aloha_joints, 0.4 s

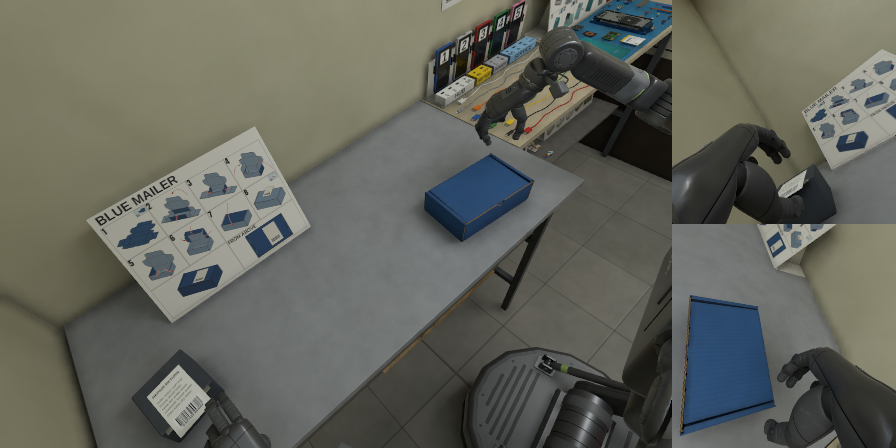R joints 51 60 -24 110 76 -91 3, 457 -315 948, -12 -7 -99, 85 51 -14, 49, tips 15 15 124, 24 78 125, 6 79 125, -10 40 66, -22 39 60. L joints -5 58 13 88 -13 13 73, 540 538 914, 83 -6 -55, -55 2 -84, 49, tips 15 -15 125, 24 -79 125, 6 -79 126, -10 -40 66, -21 -39 60. Torso joints 238. Base. Camera 232 480 1575, 49 -42 -76, -77 -63 -14
[-0.091, 1.019, 0.231, 1.531, -0.232, 0.230, 1.282, 0.51, 0.015, -0.015, 0.125, 0.024, -0.079, 0.125, 0.006, -0.079, 0.126, -0.010, -0.040, 0.066, -0.021, -0.039, 0.060, 0.891, 1.049, -0.427, 1.927, 1.324, -1.586, 0.057, 0.51, 0.015, 0.015, 0.124, 0.024, 0.078, 0.125, 0.006, 0.079, 0.125, -0.010, 0.040, 0.066, -0.022, 0.039, 0.060, 0.238, 0.000, 0.000, 0.000]

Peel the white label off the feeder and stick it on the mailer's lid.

[0.034, 0.937, 0.250, 1.376, -0.324, 0.305, 1.262, 0.50, 0.015, -0.015, 0.125, 0.024, -0.079, 0.125, 0.006, -0.079, 0.126, -0.010, -0.041, 0.066, -0.022, -0.039, 0.059, 0.890, 1.049, -0.427, 1.927, 1.323, -1.586, 0.057, 0.51, 0.015, 0.015, 0.124, 0.024, 0.078, 0.125, 0.006, 0.079, 0.125, -0.010, 0.040, 0.066, -0.022, 0.040, 0.059, 0.238, 0.000, 0.000, 0.000]
